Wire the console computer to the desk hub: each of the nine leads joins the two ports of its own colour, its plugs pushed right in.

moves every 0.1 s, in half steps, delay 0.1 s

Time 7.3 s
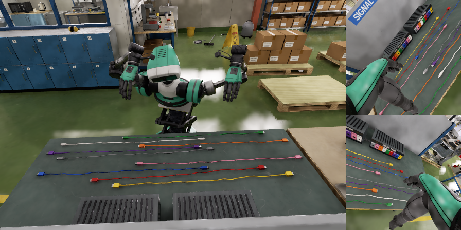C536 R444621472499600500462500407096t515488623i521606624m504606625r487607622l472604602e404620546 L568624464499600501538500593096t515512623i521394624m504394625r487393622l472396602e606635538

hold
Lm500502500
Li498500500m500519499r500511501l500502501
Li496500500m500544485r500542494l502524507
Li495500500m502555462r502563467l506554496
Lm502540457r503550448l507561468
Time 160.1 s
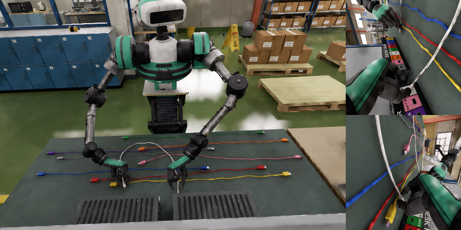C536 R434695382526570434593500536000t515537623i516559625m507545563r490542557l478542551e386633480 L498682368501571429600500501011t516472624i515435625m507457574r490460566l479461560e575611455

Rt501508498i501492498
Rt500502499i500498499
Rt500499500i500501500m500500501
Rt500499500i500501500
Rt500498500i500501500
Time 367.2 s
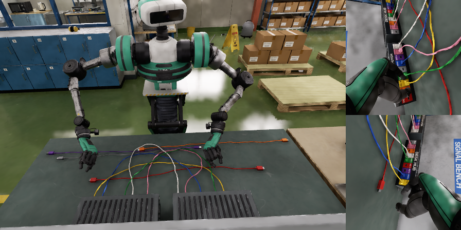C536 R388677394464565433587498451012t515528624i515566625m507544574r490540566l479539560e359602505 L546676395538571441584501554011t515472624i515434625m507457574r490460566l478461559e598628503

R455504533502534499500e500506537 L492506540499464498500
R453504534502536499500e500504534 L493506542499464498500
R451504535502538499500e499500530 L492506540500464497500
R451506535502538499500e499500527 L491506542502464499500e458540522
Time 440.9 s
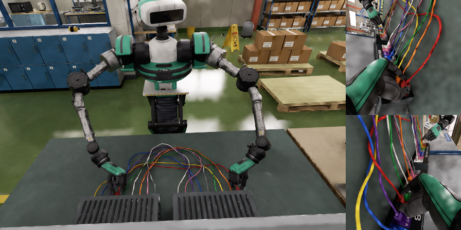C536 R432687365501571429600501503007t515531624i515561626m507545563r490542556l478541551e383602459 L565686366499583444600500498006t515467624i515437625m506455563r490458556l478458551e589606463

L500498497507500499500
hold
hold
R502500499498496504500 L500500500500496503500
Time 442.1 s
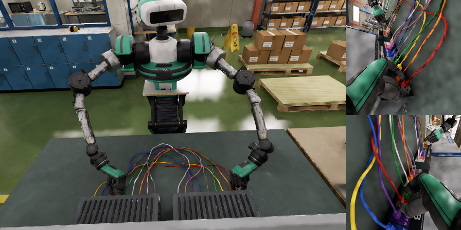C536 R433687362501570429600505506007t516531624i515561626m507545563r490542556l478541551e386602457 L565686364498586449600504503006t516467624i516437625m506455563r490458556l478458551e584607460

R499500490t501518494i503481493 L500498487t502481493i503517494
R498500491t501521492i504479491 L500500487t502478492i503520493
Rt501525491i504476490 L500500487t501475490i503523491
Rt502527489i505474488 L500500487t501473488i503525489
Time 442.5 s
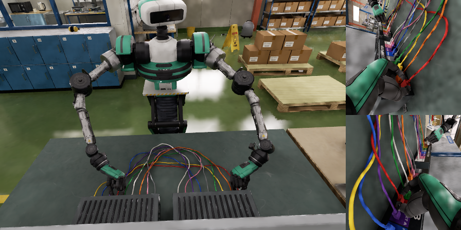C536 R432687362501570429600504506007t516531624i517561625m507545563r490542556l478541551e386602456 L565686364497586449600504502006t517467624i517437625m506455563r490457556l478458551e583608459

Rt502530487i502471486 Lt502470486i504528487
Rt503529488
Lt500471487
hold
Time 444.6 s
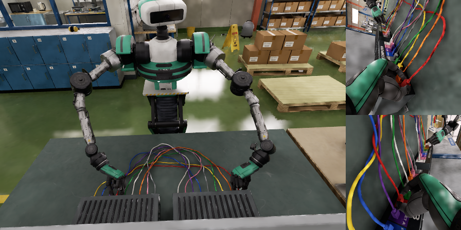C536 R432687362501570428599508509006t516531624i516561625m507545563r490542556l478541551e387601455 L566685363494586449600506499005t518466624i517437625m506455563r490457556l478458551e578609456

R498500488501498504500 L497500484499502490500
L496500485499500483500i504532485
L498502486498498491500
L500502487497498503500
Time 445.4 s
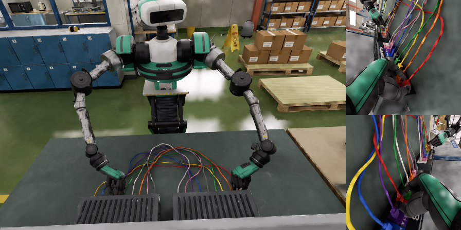C536 R432686361501570429599510511006t517532624i515561625m507545563r490542556l478541551e388600454 L565685363497586449600501497005t519466624i517437625m506455563r490457556l478458551e580608457

hold
hold
hold
hold
hold
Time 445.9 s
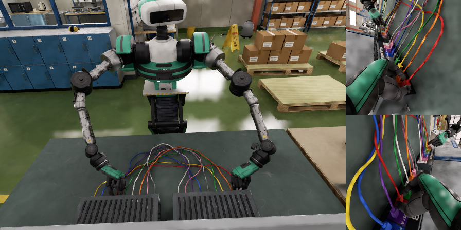C536 R432686361500570428599510511006t517532624i515561625m507545563r490542556l478541551e388600454 L565685363497586449600501497005t519466624i517437625m506455563r490457556l478458551e580608457

hold
hold
hold
Rt501532485
hold
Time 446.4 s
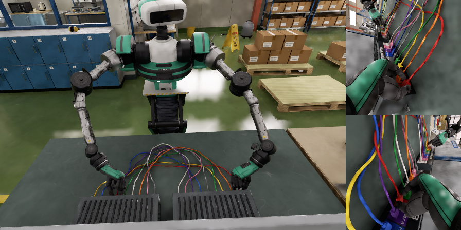C536 R432686361500570428599511511006t517532624i515561625m507545563r490542556l478541551e388600454 L565685363497586449600501497005t519466624i517437625m506455563r490457556l478458551e580608457

hold
R497502490t502534484i507466483 L499500483500498500500t502466484i505533484
R496502485500498500500i507466482 L499500480t502465483i505534483
R496504483501498502500i507465481 L500502479498498501500t501465483
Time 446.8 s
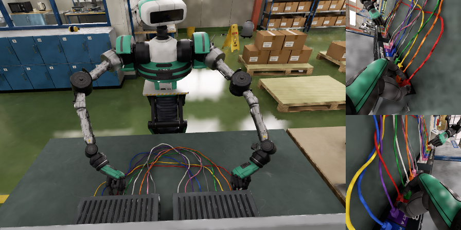C536 R432686361501570428599510511006t516532624i515561625m507545563r490542556l478541551e388600454 L565685362497586449600502497005t519466624i517437625m506455563r490457556l478458551e579608456

R495504481 L501504483
R495504478500498503500 L500504482
R495504475498498504500 L500502479
R495504475t500534484 L499502480499498498500
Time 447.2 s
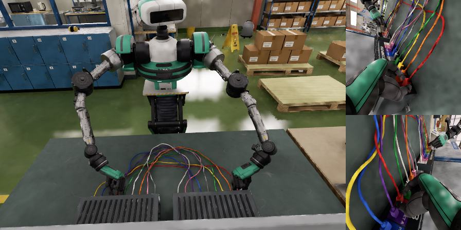C536 R432686361502570429599511513006t518532624i516561625m507545563r490542556l478541551e390600453 L565685362496586449600502497005t520466624i516437625m506455563r490457556l478458551e575609454

R494506474t502534484 L499504480
L500504482
hold
hold
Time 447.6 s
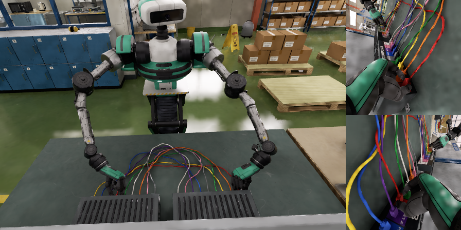C536 R432686360502570429598512514006t519532624i516561625m507545563r490542556l478541551e390600453 L565685361497586449600502497005t520466624i516437625m506455563r490457556l478458551e573610454

R498506478499502498500 L503504482
R499504483499502493500 L504506483
R499502483499502490500 L504504483499498498500
R497502484501502492500 L506504482497498497500
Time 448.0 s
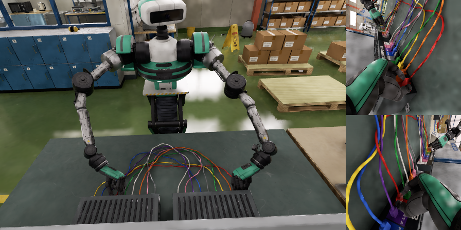C536 R432686360503570429599510514006t519532624i516561625m507545563r490542556l478541551e390601453 L566685361497586449600502497004t520465624i516437625m506455563r490457556l478458551e573610453

R497504484499500496500
R497506484499500496500 L507506484498496501500
R497508484499502498500 L506506485500496503500
R499508483 L503506485
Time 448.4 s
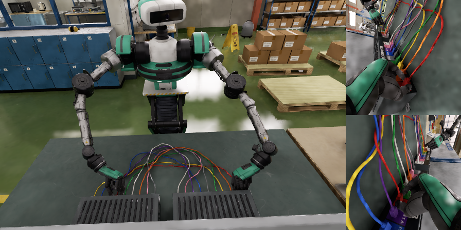C536 R432686360507570429599505514006t519532624i516561625m507545563r490542556l478541551e389602454 L566685361496586449600502496004t521465624i516436625m506455563r490457556l478458551e571610453

R501508483500500503500
R500506482501500504500 L503506482
R499506480 L503506485499498498500e500500500
R496508477 L504504489e530494511
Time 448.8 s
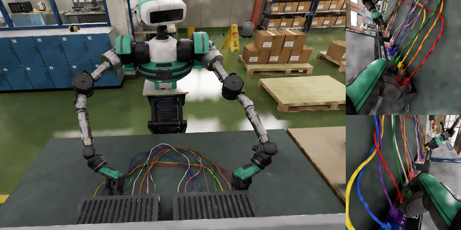C536 R433686360506570429599506514006t520532624i516561625m507545563r490542556l478541551e390602454 L566685361496586449600503497004t521465624i516436625m506455563r490457556l478458551e568611452

R496508477 L504504492e537492516
R495506475498502501500 L503504495e530494514
L502504496499498498500e522494510
R493508480 L502502496e515496508
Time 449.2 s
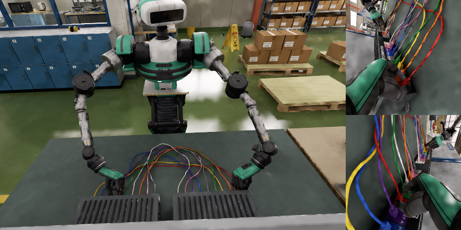C536 R433686359506570429599507514005t520532624i516561625m507545563r490542556l478541551e390602453 L566685361496586449600502497004t520465624i515436625m506455563r490457556l478458551e575610455

Le505498503
hold
hold
R498504491t499526489i505472487 L503502497t501474488i505528488
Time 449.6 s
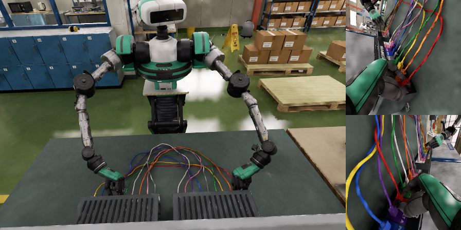C536 R433686359506570429599507514005t521533624i516561625m507545563r490542556l478541551e391602453 L566685361497586448600502497004t519465624i515436625m506455563r490457556l478458551e577609455

R503500500t499509497i501490497 L504500502t500491497i502510497
Rt501500500i500501500 L505500503t500501500i499500500
Rt500499500i500502500 L507500505i499499500
R502500499t500499500i500503500 L507500502t500502500i500499500
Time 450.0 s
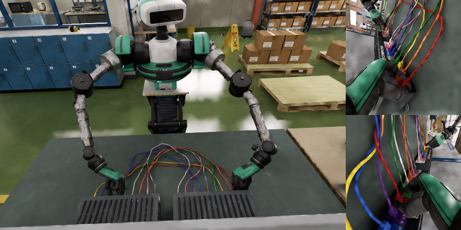C536 R433686359505570429599507514007t520531624i516561625m507545563r490542556l478541551e389601454 L566685361497586448600502498006t519465624i515434626m506455563r490457556l478458551e580608457

R503498500i500503500 L505498503
R502486512 L503486513
R501472526t500499499i500504500 L503470526
R500460537i500502500 L503460534i500504499
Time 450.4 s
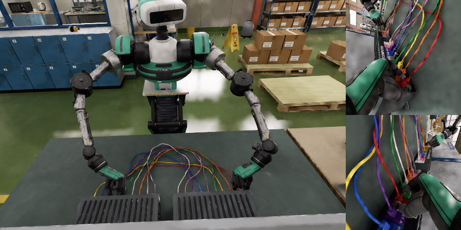C536 R433684360505570429599507513010t521529624i516564625m507545563r490542556l478541551e386598455 L567683363498586449600501498009t519467624i515431626m506455563r490457556l478458551e586605461

R500462537t499500500m500499503r500499502l500499501 L500460537t499503500m500501502r500501502l500501501
R499478524t496499501m500499507r501497503l501497503 L496476524t498503501i500502500m500501506r500502503l501502503
R499494508m500498507r500498506l501498505 L498492507t497503500m500501508r500503504l501503504
Rt496500500i499500500m500500505r500499504l500499503 Lt497502500r500501506l501501505
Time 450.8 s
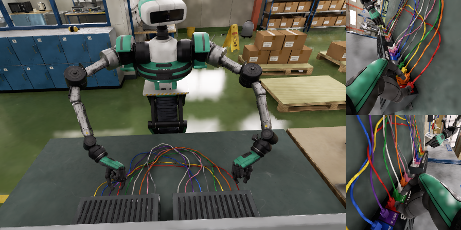C536 R433678367505570428599507514011t518529624i516565625m507543567r490540559l479539553e381593459 L567677370498586448600501498010t518470624i515434626m506456566r490459559l478460553e594601466

Rt498500500m500500502r500500503l500500502 L500500497t498501500m500500502
Rm500500502r500500502l500500502 Lm500500502r500500504l500500503
Rm500500502r500500502 Lm500500502
R500496500m500500502r500500502l501500502 L500498503r500500502l500500502
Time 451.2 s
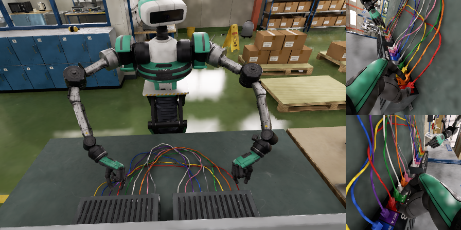C536 R433678366505570429599507514011t516528624i515565625m507543571r490540563l478539557e381593459 L567677369497586449600502498010t516471624i515435626m506457571r490460564l478461558e594601466

Rt499500500m500500502r500500502l501500502 Lm500500502
Rr500500502 Lm500500502r500500501
Rm499501502
Rl500500501
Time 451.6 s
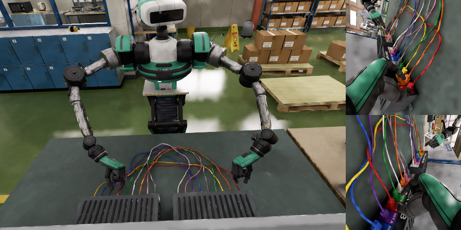C536 R433678366505570429599507514011t515528624i515565625m507543573r490540565l479539559e381593459 L567677369497586449600502498010t516471624i515435626m506457573r490459566l478461559e594601466

hold
R498492507502502499500t500493500i500507500 L506494508500494500500t500506500i500495500
R494482518503504497500t500488500i500512500 L518484516503486500500t500511500i500489500
R490468532505506496500t500487500i500513500 L533474527506476500500t500514500i500487500
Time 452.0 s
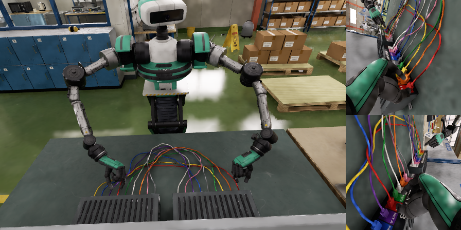C536 R433677367504570429599506513016t515525624i515569625m506544574r490540566l479539560e381593459 L568676370499586449600502501015t516474624i515432626m506457574r490460566l478461559e595600467

R485456544507510496500i500508500 L542468538507468499500
R481450549509510495500 L546462542508464501500
R481450549509510495500 L547460544508464501500
R485458541509510495500 L544466536508468501500
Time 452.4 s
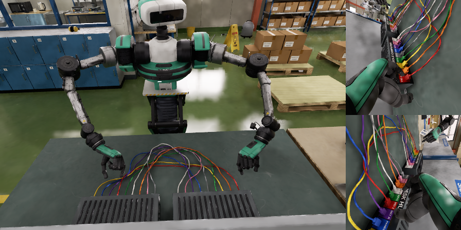C536 R429668377502574432600503506032t515515624i515579625m506544574r490540566l479539560e374584465 L578669378510589455597501524032t515486624i515421626m506457574r490460566l478461559e604593477

R489468530507508496500 L534474529507474499500
R494480518 L523484518506482500500
R498492507502502499500
hold
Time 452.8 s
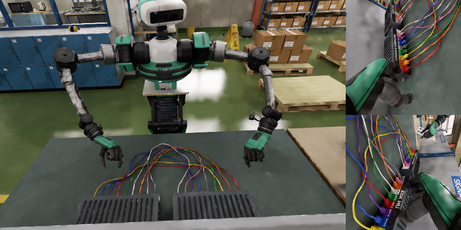C536 R427662383501576435600500501032t515514624i515579625m506544574r490540566l479539560e370576471 L584664384517591461592501540032t515486624i515421626m506457574r490460566l478461559e609588486

hold
hold
hold
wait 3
L486504496495506497500t500493500i500506500
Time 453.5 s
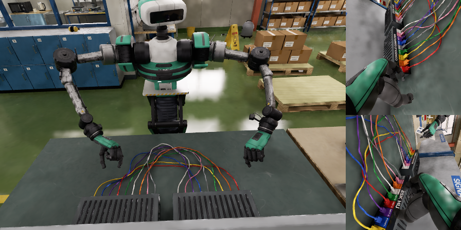C536 R427662383501576435600500501032t515514624i515579625m506544574r490540566l479539560e370576471 L584664384517591461592500540032t515486624i515421626m506457574r490460566l478461559e609588486

L470508492486510496500t500487500i500511500
L453510487481516495500t500487500i500513500
L444514487478518495500t500495499i500505499
L440516485475520495500t501484496i502517495m500500498r500500498l501500498
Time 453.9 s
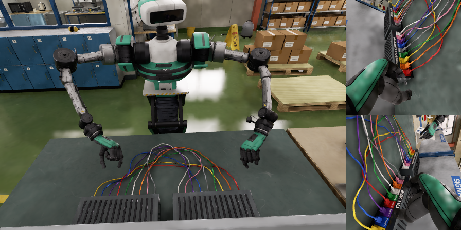C536 R427662383501576435600500501032t515514624i515579625m506544574r490540566l479539560e370576471 L578666382516587453594501534016t516475624i515431626m506457574r490460566l478461559e608589485

R500498500 L439516483473522496500t500498500i500502500m500500501r500501500l501500500
L439516483472522495500t500493498i501509498m500500499r500500499l500500499
L440516485474520493500t499506502i499494502m500500501r500500501l500500501
L439516483475520495500
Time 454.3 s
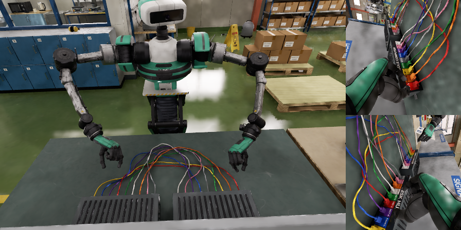C536 R427662383501576435600500501032t515514624i515579625m506544574r490540566l479539560e370576471 L565669378511575435598502519004t516467623i516439624m507457574r490460565l479461559e606595483

L441518482475520495500
L445528478478518495500
L453536472482514497500
L467540473490508498500
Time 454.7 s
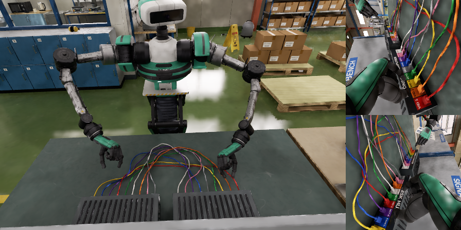C536 R427662383501576435600500501032t515514624i515579625m506544574r490540566l479539560e370576471 L553673373504562422600500505011t515472624i515435625m507457574r490460566l479461559e602604480

L481536477
L491518486
L497506497498500501500
hold
